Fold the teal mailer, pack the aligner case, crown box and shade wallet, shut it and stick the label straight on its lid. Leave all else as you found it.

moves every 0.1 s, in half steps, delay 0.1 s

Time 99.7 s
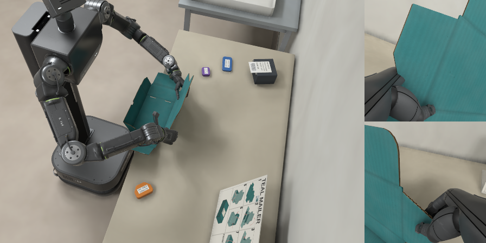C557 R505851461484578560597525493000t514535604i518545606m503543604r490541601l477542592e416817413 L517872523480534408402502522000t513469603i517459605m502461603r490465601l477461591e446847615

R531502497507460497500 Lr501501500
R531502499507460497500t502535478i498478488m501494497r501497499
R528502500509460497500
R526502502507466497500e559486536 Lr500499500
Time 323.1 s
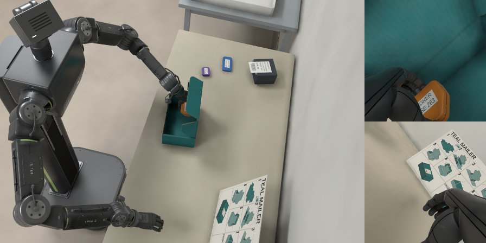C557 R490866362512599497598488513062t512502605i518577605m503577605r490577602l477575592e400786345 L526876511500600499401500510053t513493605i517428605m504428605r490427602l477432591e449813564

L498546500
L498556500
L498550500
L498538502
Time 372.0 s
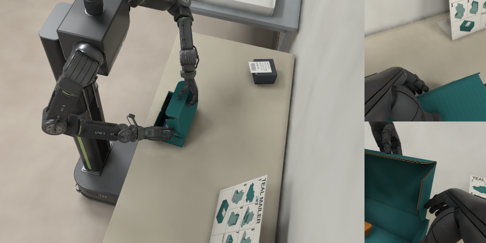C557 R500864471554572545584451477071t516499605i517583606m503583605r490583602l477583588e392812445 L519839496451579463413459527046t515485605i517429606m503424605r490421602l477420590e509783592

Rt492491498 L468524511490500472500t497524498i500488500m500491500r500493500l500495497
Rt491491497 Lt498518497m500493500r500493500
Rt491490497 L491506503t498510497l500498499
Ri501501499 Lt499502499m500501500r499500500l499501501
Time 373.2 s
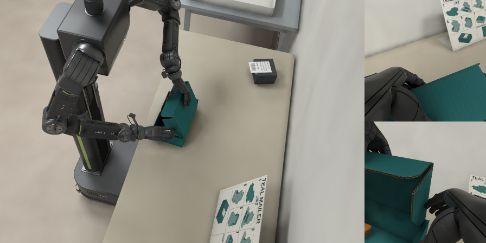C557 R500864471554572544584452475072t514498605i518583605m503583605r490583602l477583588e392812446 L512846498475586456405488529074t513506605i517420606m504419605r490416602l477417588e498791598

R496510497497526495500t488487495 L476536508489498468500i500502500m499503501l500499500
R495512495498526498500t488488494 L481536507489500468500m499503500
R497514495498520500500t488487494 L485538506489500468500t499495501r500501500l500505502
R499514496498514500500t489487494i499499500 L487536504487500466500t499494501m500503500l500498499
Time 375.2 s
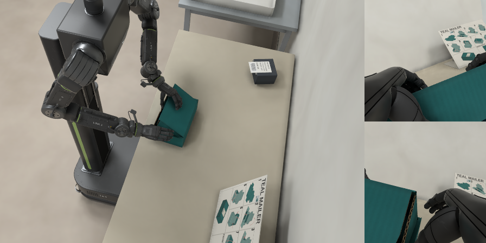C557 R500864470561571534578451462073t512497603i517582605m503583605r490583602l477583588e390811463 L505860500515581444411536528063t513500605i517425606m503424605r490418602l477424591e474804601

L485526504m500504500
Rt497489496 L483524503497502495500
Rt495489497
Rt496490497 L492510499m500505500l500503501
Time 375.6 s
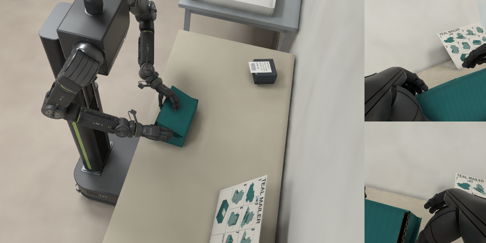C557 R500864470561571534578451462074t513496602i517582605m503583605r490583602l477583588e390811463 L503863501518580442413540528061t513499605i517427606m503423605r490418602l477424591e471806600

Rt497490497
Rt499489497
Rt496490497
hold
Rt497490497 L498502500501498504500
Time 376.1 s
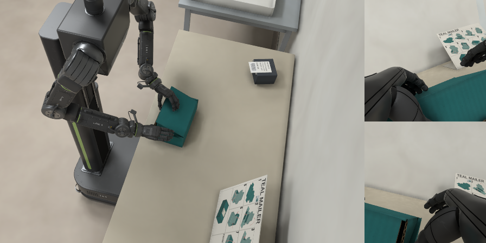C557 R500864470561571534578451462074t513496603i517582605m503583605r490583602l477583588e390811463 L502864501519579442413541528061t513499605i517427606m503423605r490418602l477424591e470806600

Rt497489497 L494502501503498509500t500495500l500503501
Rt496490496 L492502501504500513500t500497500m500503500l500501500
L489502502504500515500t500501500m499500500l500501500
R500510502t499489497 L488500502504500515500i500499500m500499500r500499500l501500500
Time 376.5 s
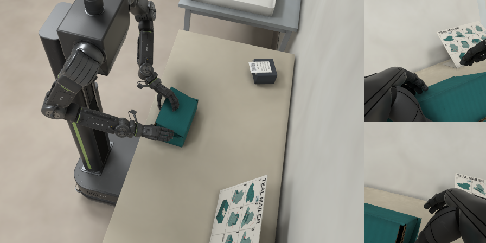C557 R500864470561571534578451462074t513496603i517582605m503583605r490583602l477583588e390811463 L502864501516581443412538528060t514497605i517427606m503423605r490418602l477424591e470806600

Rt496490497 L487500504504500515500t500504500i500498500m500499500r500498500l500498500
R498504500498502498500t495490497 L487504504506500513500t500501500i500499500m500501500r500501500l500501501
R496496501t495490497 L487510504509498509500t500501500i500499500m500502500r500501500l500502501
R495488495498504498500t497490497 L486516502513496506500t500505500i500493500m500496500r500498500l499496498
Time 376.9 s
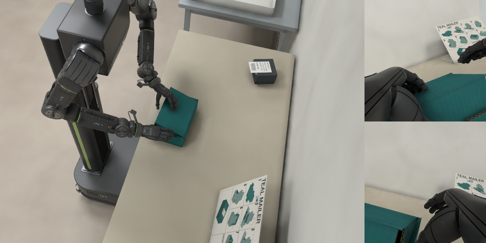C557 R500864470561571534578451462074t513496603i517582605m503583605r490583602l477583588e390811463 L499864502510583445409530529066t513501605i517426606m503419605r490415602l477421590e471805601

R492480487t496491497 L486522500517496507500i500491500m500494500r500496500l499492496
R490470474t499495498 L488528498521494507500i500492499m500494500r500495500l499491496
R488460464t502506503 L490532496523496508500t499502499m499497500r499495500
R489462466t504509504 L494532497521496507500i500498500l500497499
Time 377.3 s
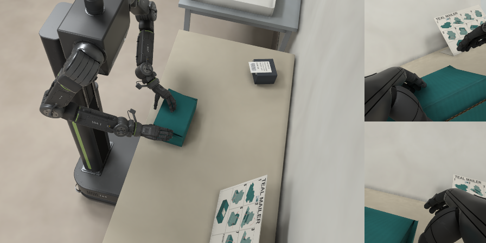C557 R499862468562571532577450461080t509486600i517582605m503583605r490583602l477583588e388810462 L497867502508587452407524529077t513505605i517417606m504414605r491411602l477417588e471806600

R494474477 L498528498
Rt500505502 L500520498r499500500
Rt498502501 Lm500501501r500502500
R500498500t500501500 L500502500m500502501
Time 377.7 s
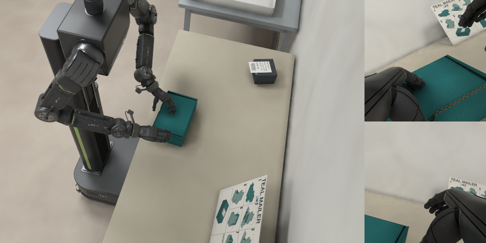C557 R498857464562571532577450461075t513495604i517582605m503583605r490583602l477583588e385808457 L497871502506591460406519529080t512506604i517415606m503412605r489408602l477415587e471808597

L500496500r500503501e510496500
Rt501500500 L500488500m499503501
L500480498m499504501
L500468500m500502500r500501500
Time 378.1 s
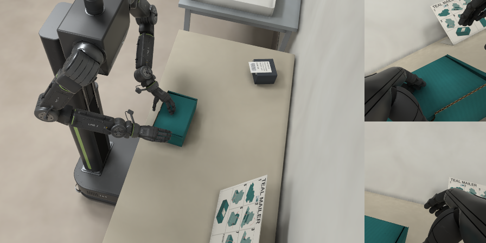C557 R498857464562571532577450461074t512496604i517582605m503583605r490583602l477583588e385808457 L497871502506592461406519529080t512507604i517415606m504413605r490410602l477414587e472807597

L498450500500500500500r500501500
L500448500r500503500
L498462500m500499500
hold
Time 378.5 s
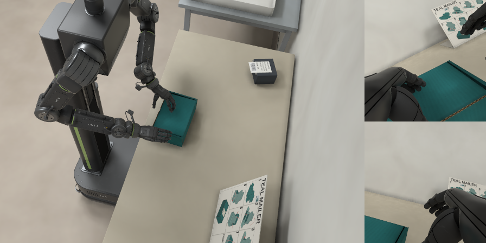C557 R498857464563571532577450461074t512496604i517582605m503583605r490583602l477583588e385808457 L497864502506592461406519529079t512507604i517415606m503416606r490412603l477414587e473806599

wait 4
L500500498
L500502498
hold
hold
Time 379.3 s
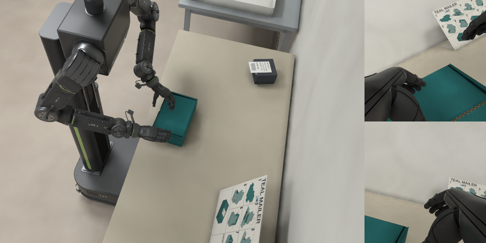C557 R498857464562571532577450461074t512496604i517582605m503583605r490583602l477583588e385808457 L497862502506592461406519529079t512507604i517415606m503415606r490414603l477414587e473805599

hold
R518478476493508507500t500503500i500496500m500497500r500498500l500501499 L530484525505510507500t500496501m500502500r500502500
R534458451485516516500t500505500i500494500m500495500r500496500l500497501 L563468548510520514500t500490501i500506500m500507500r500507500l500504502
R544448424482518524500t500505500m500495500r500496500l500495502e524510413 L597454564512526516500t500487501i500509500m500511500r500511500l500507503e590404559
R541450407483516530500t500504500m500499500r500496500 L613454564510526514500t500489500i500509500m500511500r500511500l500507503e591396553
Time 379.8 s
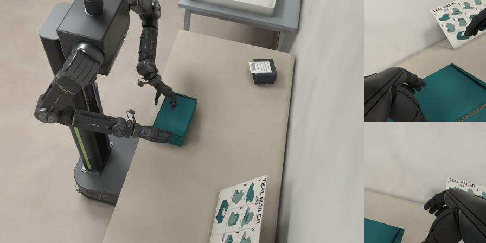C557 R500854460561574528577451460069t512498605i517579605m503580605r490581602l477583588e386808455 L500861505502593463407516534073t512503605i517417606m503417606r490416603l477415587e477802602

R535452396486508534500t501514501i500492501m500496500r500497500 L622458562507524509500t500492499i500509499m500511499r500511500l500507503
R528454389490498535500t500501500i500499500m500498500 L626462558506520503500t500491499i500509499m500512499r500511500l500509502
R522466384495484530500i500501500 L627468556502516498500t500495500i500510500m500505500r500510500l500509501
R519480381502474523500 L629474557501514494500t500496500i500505500m500505500r500505499l500511500
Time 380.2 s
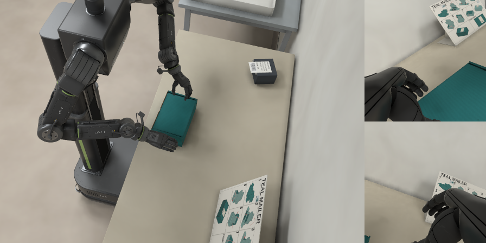C557 R506847445548585519583462459054t513508605i517573606m503576605r490577602l477578590e392808431 L519855516491594468412508547047t513490604i517430605m503432605r490431603l477425592e491786610

R517492377508468511500 L628482559500512490500t500497500i500505500m500503500r500503499l500504500
R515496381510470502500 L628486559498508486500t500497500r500501500l500504500
R508496410509480497500 L628490563497506483500t501492499i500505500
R502496448 L625494566495504481500t500499500i500501500
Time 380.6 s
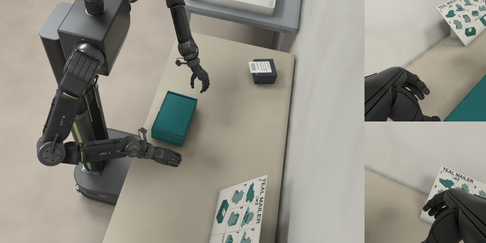C557 R509845426537589528591471472061t512502605i517576605m503576605r490577602l477578590e402792401 L540851525493595469416511553036t513485604i517437605m503437605r490437602l477434592e497776611

R499496480 L620498572494502477500t500494499i500504500m500502500
L618498575492500472500t500502500i500499500m500501500
L615498581493496470500
L610496584491492468500m500499500
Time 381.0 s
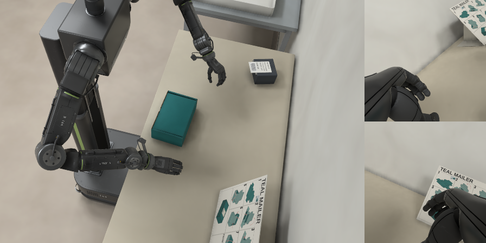C557 R510845419537588531592470475061t512502605i517576605m503576605r490577602l477578590e404786395 L560851536503594465419523555029t513481604i517440605m503438605r490437602l477436592e501772610

L605492590489488464500
L599486593488484462500
L588478599488480460500
L577468599488474460500
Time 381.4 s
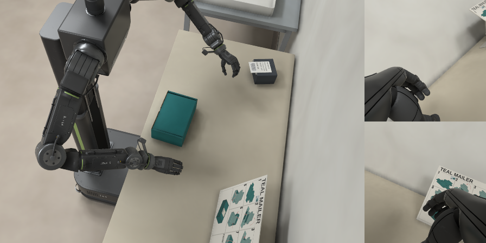C557 R510845419537588531592470475061t512502605i517576605m503576605r490577602l477578590e404786395 L579849549522589460423541549033t513483604i517438605m503437605r490437602l477436592e499777608

L568458598488470462500
L558450594490466462500
L551442587491464464500
L544438582493462467500
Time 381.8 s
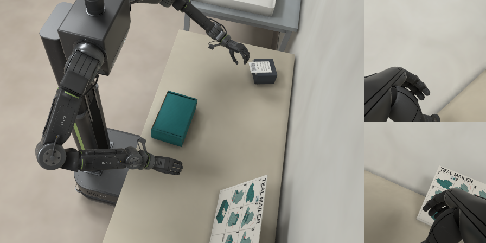C557 R510845419537588531592470475061t512502605i517576605m503576605r490577602l477578590e404786395 L592843564546579460428560535033t513483604i517438605m503437605r490437602l477436592e495784607

L538432577495460469500
L533432570494458471500
L530432565498456473500
L527436559500454476500
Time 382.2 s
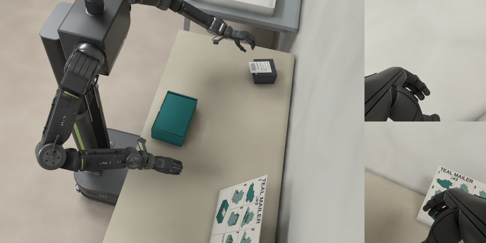C557 R510845419537588531592470475061t512502605i517576605m503576605r490577602l477578590e404786395 L600832577566568469434573518033t513483604i517438605m503437605r490437602l477436592e489790607

L524442554503454478500
L519452548505454483500
L511470536506466489500
L502486523
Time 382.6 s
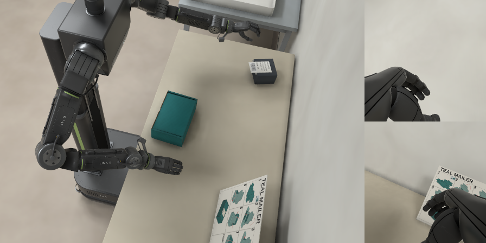C557 R510845419537588531592470475061t512502605i517576605m503576605r490577602l477578590e404786395 L605821586580559487441581504033t513483604i517438605m503437605r490437602l477436592e484801599

hold
L497498504500496498500
hold
hold
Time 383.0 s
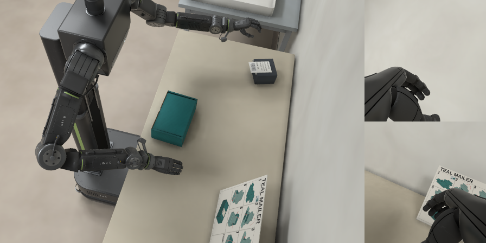C557 R510845419537588531592470475061t512502605i517576605m503576605r490577602l477578590e404786395 L606820589582557495443582500033t513483604i517438605m503437605r490437602l477436592e483805593

hold
hold
hold
L496498501
hold
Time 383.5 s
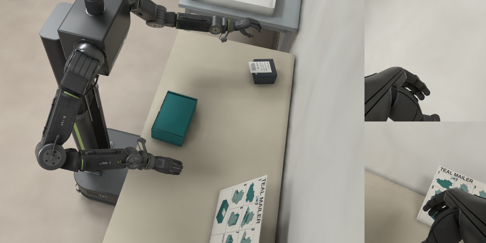C557 R510845419537588531592470475061t512502605i517576605m503576605r490577602l477578590e404786395 L606820589582557495443582500033t513483604i517438605m503437605r490437602l477436592e483805593

hold
hold
R498500502
R498506502e503504496 L498504502e500508498
R498518502e503516496 L498516502e502520498
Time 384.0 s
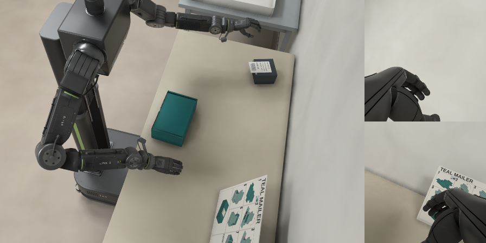C557 R510845419537588531592470475061t512502605i517576605m503576605r490577602l477578590e404786395 L606820589582557495443582500033t513483604i517438605m503437605r490437602l477436592e483805593

R498534500e503532496 L498534502e502536498
R498548500e502548500 L498550500e502548498
R498562500e502560502 L498562500e502554498
R498564500e502562502 L498564500e502556498
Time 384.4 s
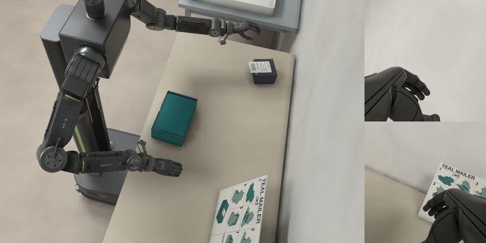C557 R510851419537588531592470475061t512502605i517576605m503576605r490577602l477578590e405790395 L606826589582557495443582500033t513483604i517438605m503437605r490437602l477436592e483809593

R498564500e502562502 L498564502e502556498
R498560502e502560502 L498558502e502556498
R498558502e502558500 L498556500e502556498
R498556502e502556500 L498554500e502556500
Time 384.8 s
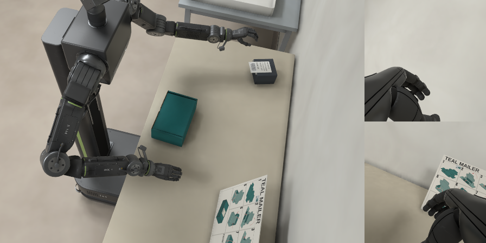C557 R510861419537588531592470475061t512502605i517576605m503576605r490577602l477578590e405800396 L606836589582557495443582500033t513483604i517438605m503437605r490437602l477436592e483819593

R498554500e502556498 L498554500e502556500
R498552500e500556498 L498552502e502556500
R498552500e500556498 L498554502e500556500
R498554502e502556500 L498554502e502556500
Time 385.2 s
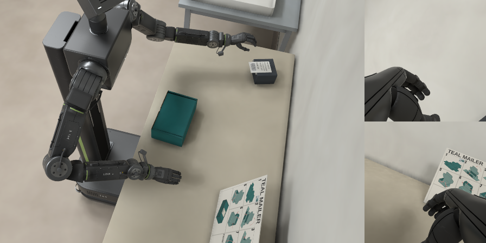C557 R510870419537588531592470475061t512502605i517576605m503576605r490577602l477578590e405809396 L606845589582557495443582500033t513483604i517438605m503437605r490437602l477436592e483828593

R498554502e502556500 L498554500e502556500
R498552502e502554498 L498552500e500556500
R498544500e501550496 L498544500e500556500
R498532500e501538496 L498532500e500546500
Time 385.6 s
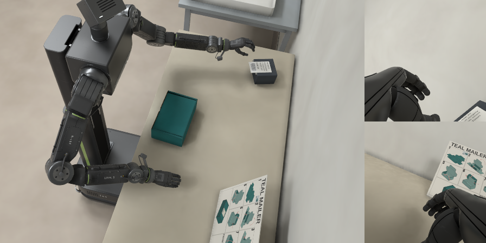C557 R510879419537588531592470475061t512502605i517576605m503576605r490577602l477578590e405818396 L606854589582557495443582500033t513483604i517438605m503437605r490437602l477436592e483837593

Re501522496
hold
hold
hold
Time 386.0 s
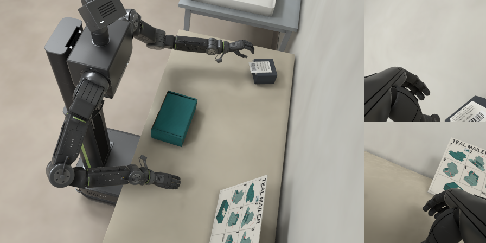C557 R510882419537588531592470475061t512502605i517576605m503576605r490577602l477578590e405823395 L606857589582557495443582500033t513483604i517438605m503437605r490437602l477436592e483843593

L485520481501492494500
L474542461504484488500
L464562448505478483500
L466566446507478481500
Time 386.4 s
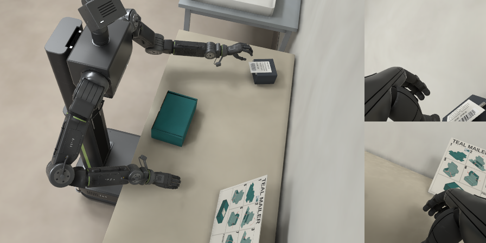C557 R510882419537588531592470475061t512502605i517576605m503576605r490577602l477578590e405823395 L604860586584554499446584498033t513483604i517438605m503437605r490437602l477436592e482846588

L474550461
L485530477503490492500
hold
hold
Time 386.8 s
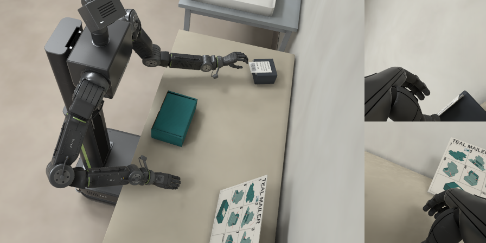C557 R510882419537588531592470475061t512502605i517576605m503576605r490577602l477578590e405823395 L600868580588547508453588496033t513483604i517438605m503437605r490437602l477436592e478852574

hold
hold
L516512501
L533524499
L542528501
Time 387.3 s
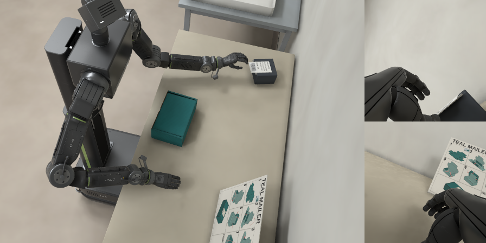C557 R509882419537588531592470475061t512502605i517576605m503576605r490577602l477578590e405823395 L601868580588547509453588496033t513483604i517438605m503437605r490437602l477436592e479852572

L540520502
L534510503
L524502504
L514498502
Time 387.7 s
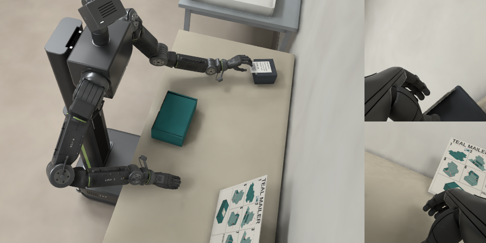C557 R510882419537588531592470475061t512502605i517576605m503576605r490577602l477578590e405823395 L607872580588547509454588496033t513483604i517438605m503437605r490437602l477436592e488848572

hold
hold
L500500502t500498500i500503500m500502500r500503500l500503500
Lt500496500i500505500m500505500r500505500l500505500
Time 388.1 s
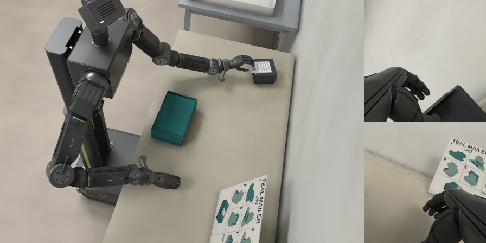C557 R509882419537588531592470475061t512502605i517576605m503576605r490577602l477578590e405823395 L609872580588547509453588496033t513483604i517438605m503437605r490437602l477436592e491846572

Lr500506500l500505500
Lt500496500i500505500m500505500r500506500l500505500
Li500505500m500505500r500506500l500505500
Lt499497500i500505500m500505500r500506500l500505500
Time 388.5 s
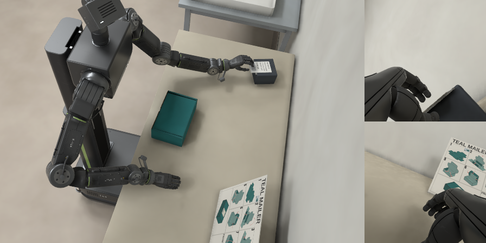C557 R510882419537588531592470475061t512502605i517576605m503576605r490577602l477578590e405823395 L609873580588547509453588496024t513480604i517443605m504442605r490443602l477441592e491846572

Lt499497500i500505500m500505500r500506500l500505500
Lt500497500i500505500m500505500r500506500l500505500
Lt500497500i500505500m500505500r500506500l500505500
Lt500496500i500506500m500505500r500506500l500505500
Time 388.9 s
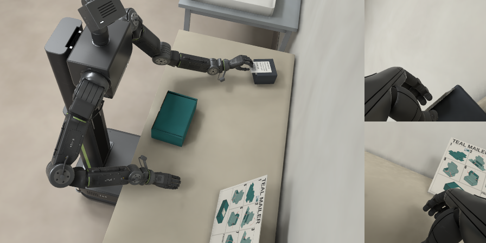C557 R509882419537588531592470475061t512502605i517576605m503576605r490577602l477578590e405823395 L609873580588547509453588496015t512476604i517449605m504449605r490450603l477448592e491846572

Lt500496500i500506500m500505500r500506500l500505500
Lt500496500i500506500m500505500l500505500
Lt500496500m500505500l500504500
Lt500496500
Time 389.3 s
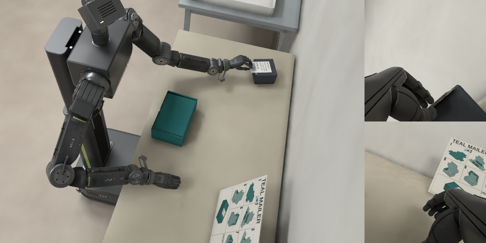C557 R509882419537588531592470475061t512502605i517576605m503576605r490577602l477578590e405823395 L609873580588547509453588496004t513472604i517456606m504455605r490457603l477454592e491846572

L498496500t500496501
L502478500t500499500i500502499r500501499l500502500
L506458501t501486494i499510496m500505497r500504499l500504500
L510440502t504472485i499516492m501508495
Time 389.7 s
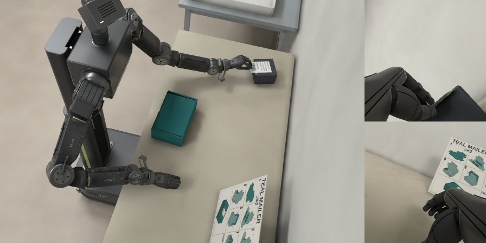C557 R509882419537588531592470475061t512502605i517576605m503576605r490577602l477578590e405823395 L609872580588547509453588496000t513470605i517457606m503457606r490458602l477456592e491846572

L514434502t506465478i498520489m501510494r501505498
L514432502i499520489r501506497
L514432502t505468480i498521488m500510494
L514432504t504469481r501502499
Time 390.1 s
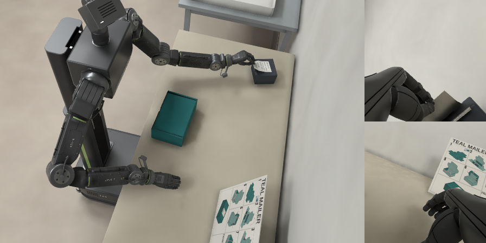C557 R510882419537588531592470475061t512502605i517576605m503576605r490577602l477578590e405823395 L612862580588547509453588496000t513465603i518458605m503459605r490463601l477460592e490847572

L512432502t504470482i498522488
L504432503
L494430501
L486430500
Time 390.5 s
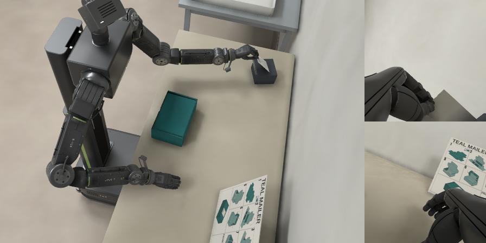C557 R510882419537588531592470475061t512502605i517576605m503576605r490577602l477578590e405823395 L614851580588547509453588496000t514465603i517458605m505458605r491465600l477460592e491846572

L484434499
L488454500
Li498523487m499511494r500499500
hold
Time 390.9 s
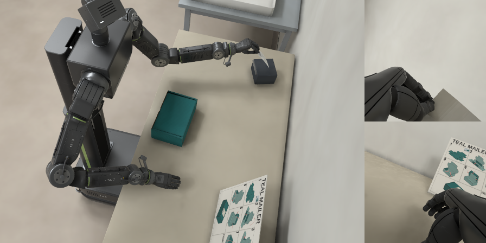C557 R509882419537588531592470475061t512502605i517576605m503576605r490577602l477578590e405823395 L612841580588547509453588496000t514464603i517458605m505458605r491465600l477460592e489848570

L498496502
hold
hold
R519490473496504512500 L477498464500508500500
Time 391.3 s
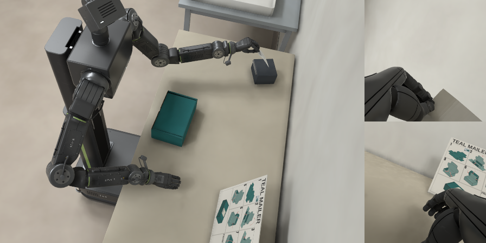C557 R510882419537588531592470475061t512502605i517576605m503576605r490577602l477578590e405823395 L612840580588547509453588496000t514464603i517458605m504458605r491464600l477460592e489848570

R536486441494508523500 L459500429500518500500
R546500412500504528500 L443500398502524500500t503472483m500512493
R540518399506498523500 L437500387502528500500
R527520417e569444462 L434502382502528500500
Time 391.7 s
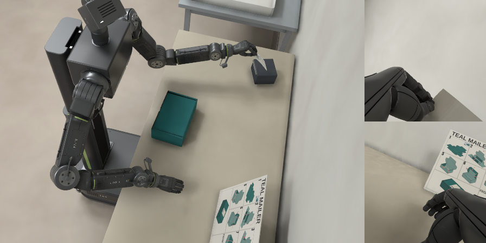C557 R514882413529591529594479474061t512502605i517576605m503576605r490577602l477578590e413817389 L607840572588547503453588499000t514464603i517458605m504458605r491464600l477460592e484850570

R513508445e535468481 L434500382500528500500
Re511488494 L433500384500528500500
L433500386500530500500
R498498500500500500500 L433502384500530500500
